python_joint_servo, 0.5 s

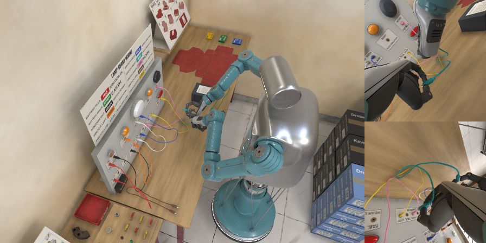R joints 75 54 -98 120 19 -34 -62, 521 -138 159, 97 15 -18, -24 67 -71, 1, tips 18 35 106, 18 56 108, 7 45 63. L joints 44 4 -66 108 7 -99 58, 411 -56 113, 0 1 -100, -98 21 0, 0, tips 18 -38 105, 22 -58 107, 6 -43 64. Torso joints 353. Base. Camera 200 877 1329, 20 -61 -77, -95 -32 0
right.servo_j([1.311, 0.941, -1.711, 2.095, 0.329, -0.595, -1.090])
right.gripper.move(0.001)
right.move_thumb(0.018, 0.035, 0.106)
right.move_index(0.018, 0.056, 0.108)
right.move_middle(0.007, 0.045, 0.063)
left.servo_j([0.776, 0.063, -1.155, 1.884, 0.119, -1.732, 1.011])
left.gripper.move(0.000)
left.move_thumb(0.018, -0.038, 0.105)
left.move_index(0.022, -0.058, 0.107)
left.move_middle(0.006, -0.043, 0.064)
torso.move(0.353)
base.move(0.000, 0.000, 0.000)

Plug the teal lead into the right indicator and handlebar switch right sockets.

right.servo_j([1.346, 0.858, -1.676, 2.069, 0.355, -0.673, -1.066])
right.gripper.move(0.000)
right.move_thumb(0.021, 0.053, 0.096)
right.move_index(0.023, 0.037, 0.093)
left.servo_j([1.052, 0.209, -0.896, 1.732, 0.788, -1.480, 0.265])
left.move_thumb(0.019, -0.050, 0.098)
left.move_index(0.021, -0.046, 0.100)
left.move_middle(0.006, -0.044, 0.063)
